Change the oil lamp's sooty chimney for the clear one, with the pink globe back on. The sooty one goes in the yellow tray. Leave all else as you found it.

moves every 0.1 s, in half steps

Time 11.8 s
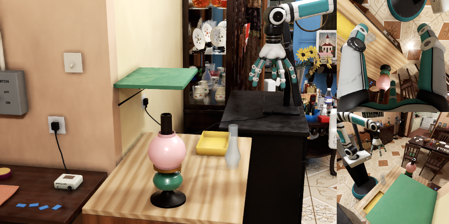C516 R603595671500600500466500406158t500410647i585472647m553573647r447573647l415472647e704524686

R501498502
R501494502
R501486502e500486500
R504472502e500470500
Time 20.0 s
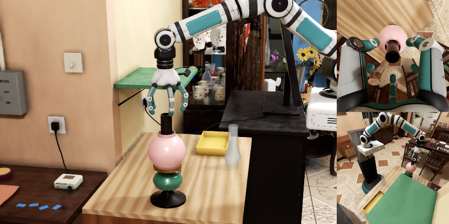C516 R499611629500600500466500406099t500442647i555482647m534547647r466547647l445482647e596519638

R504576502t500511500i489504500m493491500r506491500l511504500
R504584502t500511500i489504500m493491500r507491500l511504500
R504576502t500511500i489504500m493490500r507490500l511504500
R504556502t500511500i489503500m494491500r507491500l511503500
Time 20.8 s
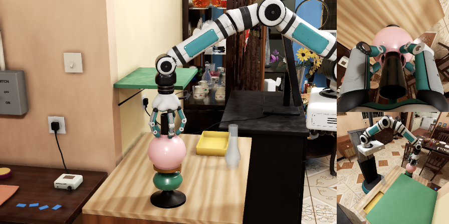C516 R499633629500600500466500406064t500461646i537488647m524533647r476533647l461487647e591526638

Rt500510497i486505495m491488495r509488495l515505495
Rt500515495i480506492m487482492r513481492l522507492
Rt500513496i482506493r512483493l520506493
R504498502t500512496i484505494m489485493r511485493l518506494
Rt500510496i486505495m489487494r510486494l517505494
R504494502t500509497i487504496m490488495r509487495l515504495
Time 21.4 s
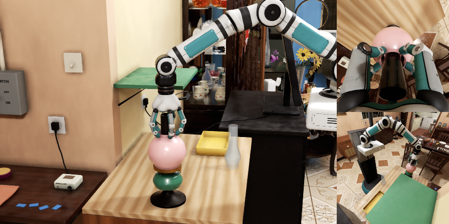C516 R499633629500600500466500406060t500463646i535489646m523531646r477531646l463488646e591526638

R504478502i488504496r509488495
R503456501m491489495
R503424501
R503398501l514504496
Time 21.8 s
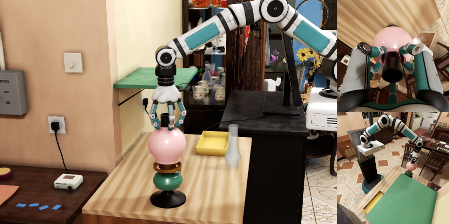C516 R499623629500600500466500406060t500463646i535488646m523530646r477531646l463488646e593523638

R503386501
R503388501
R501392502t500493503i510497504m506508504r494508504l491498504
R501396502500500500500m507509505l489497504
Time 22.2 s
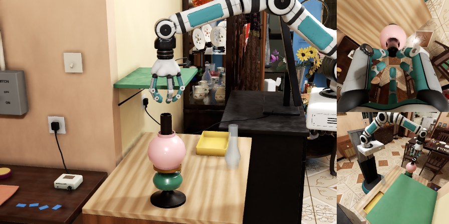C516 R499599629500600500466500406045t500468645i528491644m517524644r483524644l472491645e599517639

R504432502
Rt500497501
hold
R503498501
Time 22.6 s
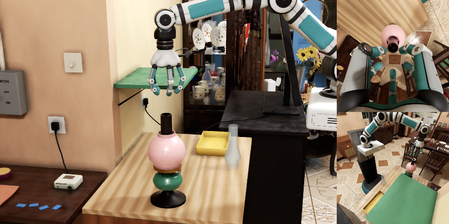C516 R499593629500600500466500406057t500463647i535489647m521530647r478530647l465489646e600515639

R504494502t500496500i504499500m503503500r498503500l496499500
Rt500493500i507498500m505506500r496506500l493498500
R504496502t500490500i510497500m506509500r494508500l490497500
R503496501t500489500i511496500m507510500r493510500l489496500
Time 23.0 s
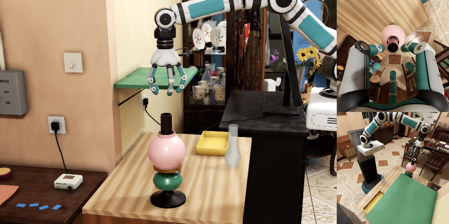C516 R499593629500600500466500406073t500455647i542486647m526536647r474536647l458486646e600515639

R503494501t500489500i511496500m507510500r493510500l489496500
R504494502t500489500i511496500m507510500r493510500l488496500
R504500502t500490500i510497500m506508500r494509500l490497500
R503514501r496506500
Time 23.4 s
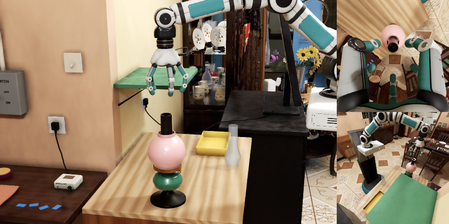C516 R499593629500600500466500406100t500442647i555482647m534547647r466547647l445482647e600515639

R500524500
R500528500
R503530501
R503528501
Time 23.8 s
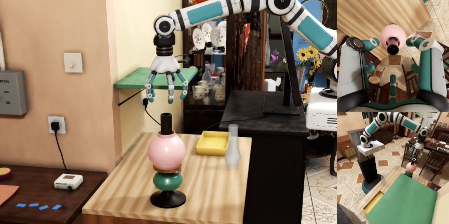C516 R499600629500600500466500406103t500440647i557482647m535548647r465549647l443482646e599517639

R501528502
R501528502
R501528502
R501526502
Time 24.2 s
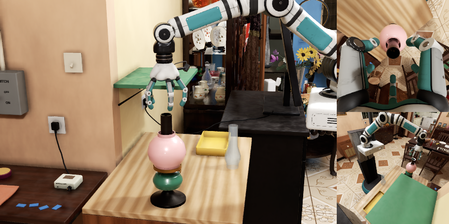C516 R498606629500600500466500406104t500440647i557482647m535548647r465549647l443482646e597518639

R503516501
R503504501
hold
hold
R506516501t500501500r500499500l501500500
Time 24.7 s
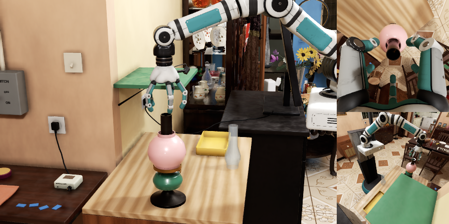C516 R498608628500600500466500406104t500440647i557482647m535548647r465549647l443482646e597519638

R506536501t500504500i496501500m498497500r502497500l504501500
R506560501t500508500i493502500m495494500r504494500l507502500
R503576501t500510500i490503500m494491500r506492500l510503500
R503584501t500511500i489504500m493490500r507490500l511504500
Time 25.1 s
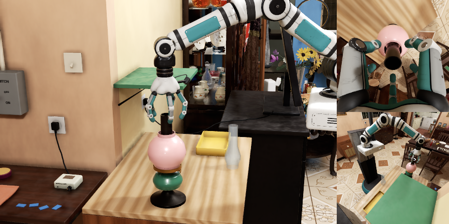C516 R498620628500600500466500406091t500447647i551483647m531543647r468544647l449483647e594522638

R504578502t500511500i489504500m493490500r507490500l511504500
R504556502t500512500i489504500m493490500r507490500l511504500
R504534502t500502499i496501499m498498499r502498499l503501499
R503516501t500509498i487504497m493490497r507490497l512504497
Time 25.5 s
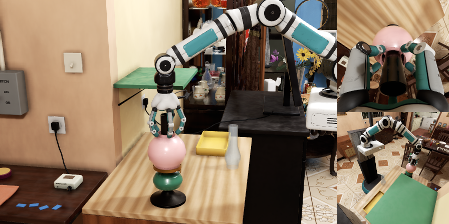C516 R498633629500600500466500406066t500459647i540487647m524533647r476533647l461487646e591526638

Rt500501500i498501500m499498500r501498500l502500500
Rt500499501i500500501m500500501r502497501l503501501
Rt500504499i493502498m496495498r503496499l505502499
Rt500513495i482506493m489486493r510487494l516505494
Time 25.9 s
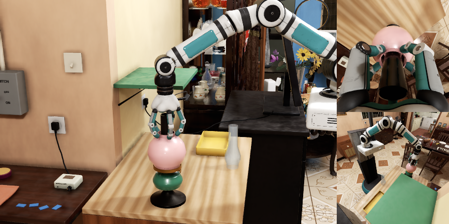C516 R498634628500600500466500406064t500459647i538488647m524532647r477531647l463488646e590527638

Rt500519493i475508489m485480490r514482490l523507490
Rt500516494i478507490m486482491r513483491l521506491
Ri479507491m487482492r512484492
R504494502i479507492m487483492l520506492
R504478502
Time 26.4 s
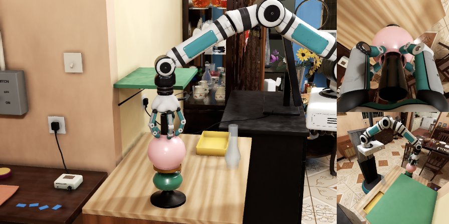C516 R498634628500600500466500406060t500461646i536488646m522530645r478530646l464489646e590527638

R504454502l520505492
R503424501
R503400501
R503386501
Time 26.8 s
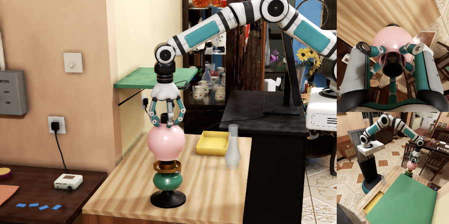C516 R498620628500600500466500406060t500461646i536488646m522530645r478530646l464489646e594522638

R503384501
R504386502
R504386502
R504386502
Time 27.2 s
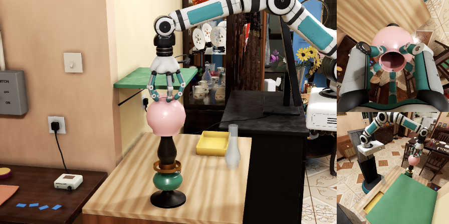C516 R498596628500600500466500406060t500461646i536488646m522530645r478530646l464489646e599516639

R510392501499500503500
R535412499
R564432496t500514495i480506492m488484493r513485493
R589462494501500497500
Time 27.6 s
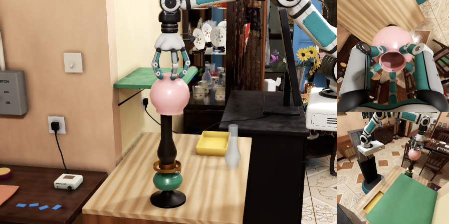C516 R505578628498600500466499406060t500461646i536488646m522530645r478530646l464489646e608508639

R604492494
R608518494
R604532494
R594552494
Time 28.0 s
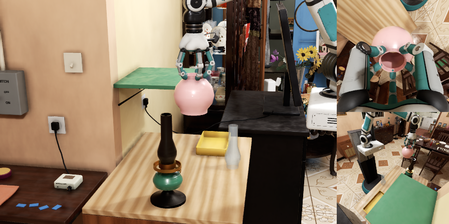C516 R524579626499600500466500406060t500461646i536488646m523530645r478530646l464489646e627497640

R582568497
R565584498
R548592497l520504492
R532600498
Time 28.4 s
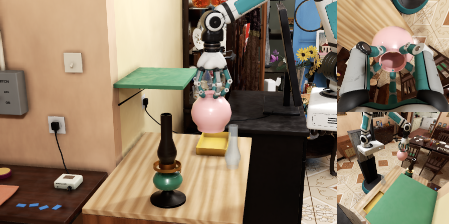C516 R541598625500600500466500406060t500461646i536488646m523530645r478530646l464489646e633495640

R520604501
R509606503
R504604502
R503604501
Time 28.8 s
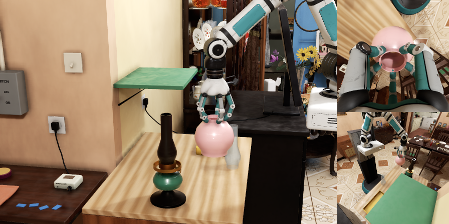C516 R543619625500600500466500406060t500461646i536488646m522530645r478530646l464489646e624499639

R506606501
R504606502
R501604502
R501604502
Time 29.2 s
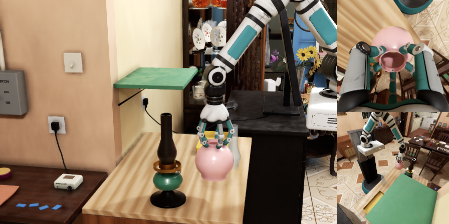C516 R543646625500600500466500406060t500461646i536488646m522530645r478530646l464489646e610507636

R503602501
R504586502
R504566502
R503542501
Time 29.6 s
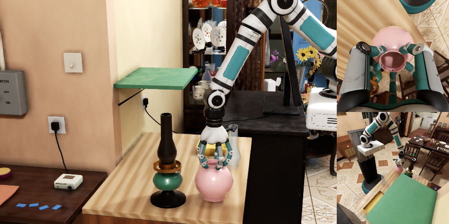C516 R543665625500600500466500406060t500461646i536488646m522530645r478530646l464489646e599517635

R503524501l521503492
R503508501
hold
hold
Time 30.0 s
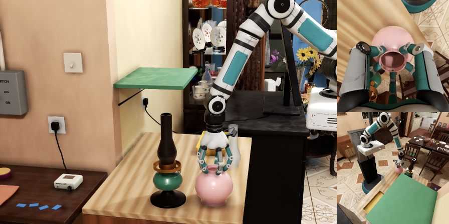C516 R543669625500600500466500406061t500460646i536488646m523531646r478530646l464488646e597520634

Rt500511497i485505495m491488496r510489495l516502495
Rt500504499i495502499m497496499r503496499l506501499
Rt500499500i501500500m500501500r500501500l499500500
R503496501
R503494501t500499500m500501500r500501500
R503490501i501500500m501500500l500499500
R503474501t500497500i502499500m502502500r499502500l498499500
R504452502t500493500i508497500m504506500r495507500l493497500
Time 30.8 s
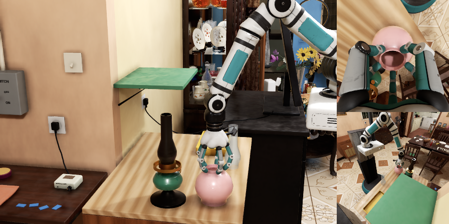C516 R543667625500600500466500406065t500458646i538488646m524532646r477532646l462488646e598518634

R504424502t500492500m504507500r494508500l492497500
R501402502t500495500r496506500
R498390501i503499500m502503500
R498388501
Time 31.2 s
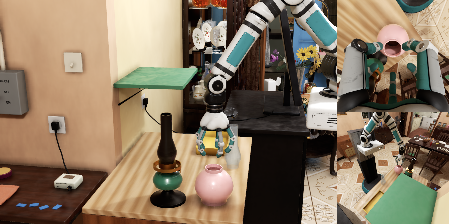C516 R543647625499600500466500406081t500451646i545485646m528539646r472539646l454485646e609508636

R492388503
R481388503
R463394505
R448400505
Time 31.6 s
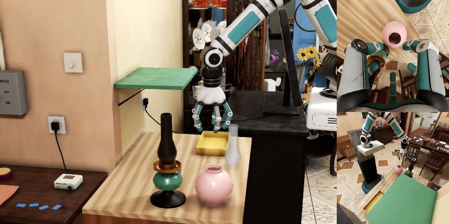C516 R539627626499600500466500406081t500451646i546485646m528539646r472539646l454485646e620501638

R432412506
R422426508
R408444510
R399456511
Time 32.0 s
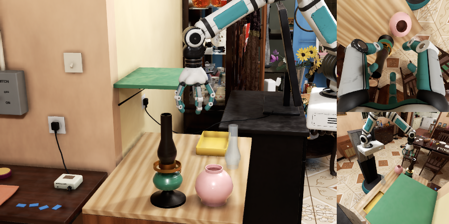C516 R521608627500600500466500406081t500451646i546485646m528539646r472539646l454485646e614504639

R397472510
R404484510
R433504508
R467516505
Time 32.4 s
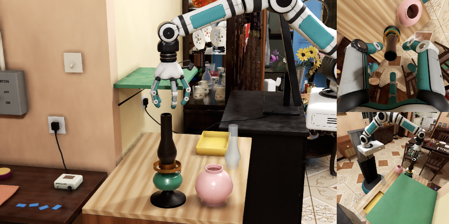C516 R501605629501600500466501406081t500451646i546485646m528539646r472539646l454485646e599516639

R492516503
R499506503
hold
hold
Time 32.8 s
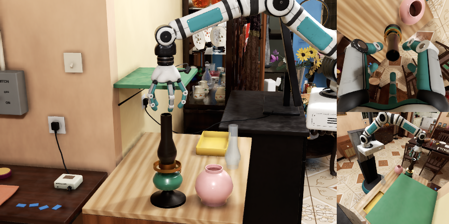C516 R499607629500600500466500406081t500451646i546485646m528539646r472539646l454485646e598518639

R503498501
hold
R503500501t500501500i499501500m500499500r501499500l501501500
R503512501t500505500i496502500m497496500r503496500l504502500
R500528500t500508500i492503500m495494500r505493500l508503500
R500546500t500510500i490503500m494491500r506491500l510503500
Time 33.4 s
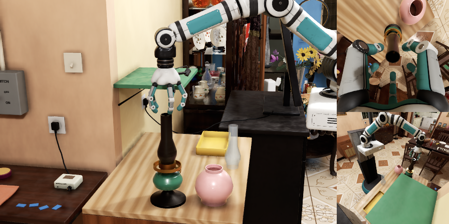C516 R499611629500600500466500406074t500455646i543486646m526536646r474536646l457486646e597519638

R503558501t500511500i489503500m494491500r507491500l511503500
R504562502t500511500i489503500m494491500r507491500l511503500
R504556502t500511500i489504500m493491500r507491500l511504500
R504544502t500502500i498501500m499498500r501498500l502501500
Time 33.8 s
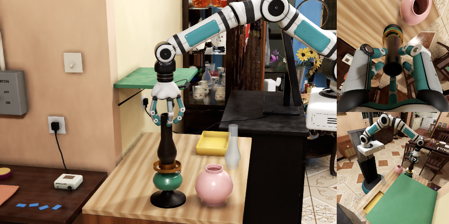C516 R499623629500600500466500406048t500469646i530490646m519526646r482526646l469490646e593523638

R503528501t500505498i492503497m495493497r505493497l508503497
R503512501t500501500i499500500m499500500r500499500l501500500
Rt500503501i497501501m498498501r502497501l503501501
Rt500501500i497501500m499498500r501498500l502501500
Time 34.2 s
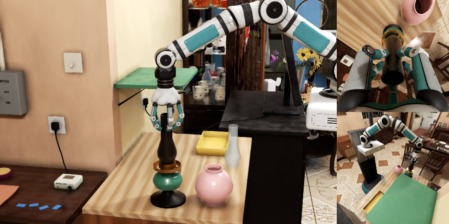C516 R499627629500600500466500406041t500471647i527491647m517524646r484523647l473491647e592524638

Rt500508496i487505493m492489494r508489494l513504494
Rt500515492i478507487m487482488r513482488l521507488
Rl520506489
Rt500514493i479507488m488482489r513482489l521506489
Rt500515492i478508487m488482489r513482488l522506488
R504494502
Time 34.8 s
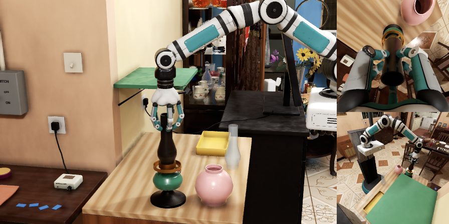C516 R499628629500600500466500406037t500473645i525491645m515522645r485521645l475492645e592524638

R503476501
R504454502
R508426505
R514408515
